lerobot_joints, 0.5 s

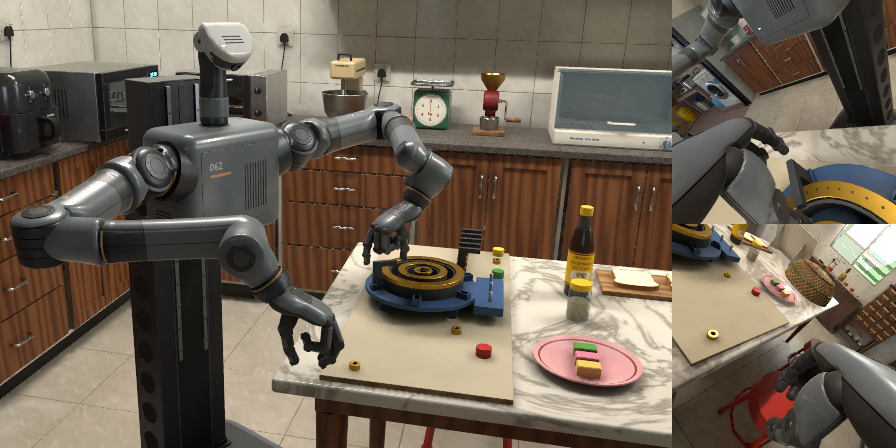R joints 32 78 -31 116 85 -56 -4, 564 -250 123, 0 0 -100, 71 70 0, 30, tips 17 23 123, 26 70 125, 6 70 124, -13 40 66. L joints 45 95 -43 129 131 -72 -72, 386 215 133, -1 2 -100, 38 92 1, 51, tips 17 -2 124, 28 -93 126, 6 -45 71, -13 -40 64. Torso joints 560. Base. Camera 1270 -1042 681, -61 74 -29, 77 64 2
{"right_j1.pos": 32.0, "right_j2.pos": 77.8, "right_j3.pos": -31.2, "right_j4.pos": 116.2, "right_j5.pos": 84.7, "right_j6.pos": -56.4, "right_j7.pos": -3.8, "right_grip.pos": 31, "right_thumb_x.pos": 16.6, "right_thumb_y.pos": 23.3, "right_thumb_z.pos": 123.2, "right_index_x.pos": 25.6, "right_index_y.pos": 69.7, "right_index_z.pos": 124.9, "right_middle_x.pos": 5.6, "right_middle_y.pos": 70.3, "right_middle_z.pos": 124.4, "right_ring_x.pos": -13.1, "right_ring_y.pos": 40.4, "right_ring_z.pos": 66.4, "left_j1.pos": 45.3, "left_j2.pos": 94.6, "left_j3.pos": -43.3, "left_j4.pos": 129.5, "left_j5.pos": 131.1, "left_j6.pos": -71.6, "left_j7.pos": -71.5, "left_grip.pos": 53, "left_thumb_x.pos": 16.8, "left_thumb_y.pos": -1.6, "left_thumb_z.pos": 123.8, "left_index_x.pos": 27.7, "left_index_y.pos": -92.6, "left_index_z.pos": 125.5, "left_middle_x.pos": 5.6, "left_middle_y.pos": -44.9, "left_middle_z.pos": 70.7, "left_ring_x.pos": -13.2, "left_ring_y.pos": -40.2, "left_ring_z.pos": 64.0, "t1.pos": 559.7, "forward.pos": 0.0, "left.pos": 0.0, "turn_left.pos": 0.0}

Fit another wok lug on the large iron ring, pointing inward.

{"right_j1.pos": 32.1, "right_j2.pos": 77.7, "right_j3.pos": -31.2, "right_j4.pos": 116.2, "right_j5.pos": 84.7, "right_j6.pos": -56.4, "right_j7.pos": -3.9, "right_grip.pos": 32, "right_thumb_x.pos": 16.5, "right_thumb_y.pos": 23.3, "right_thumb_z.pos": 123.2, "right_index_x.pos": 25.6, "right_index_y.pos": 69.6, "right_index_z.pos": 124.9, "right_middle_x.pos": 5.6, "right_middle_y.pos": 70.3, "right_middle_z.pos": 124.4, "right_ring_x.pos": -13.3, "right_ring_y.pos": 40.4, "right_ring_z.pos": 66.5, "left_j1.pos": 43.9, "left_j2.pos": 99.2, "left_j3.pos": -40.4, "left_j4.pos": 119.3, "left_j5.pos": 137.9, "left_j6.pos": -84.9, "left_j7.pos": -88.1, "left_grip.pos": 59, "left_thumb_x.pos": 16.6, "left_thumb_y.pos": 3.6, "left_thumb_z.pos": 123.7, "left_index_x.pos": 28.3, "left_index_y.pos": -96.2, "left_index_z.pos": 125.3, "left_middle_x.pos": 5.6, "left_middle_y.pos": -43.6, "left_middle_z.pos": 73.8, "left_ring_x.pos": -13.2, "left_ring_y.pos": -40.5, "left_ring_z.pos": 66.0, "t1.pos": 559.7, "forward.pos": 0.0, "left.pos": 0.0, "turn_left.pos": 0.0}
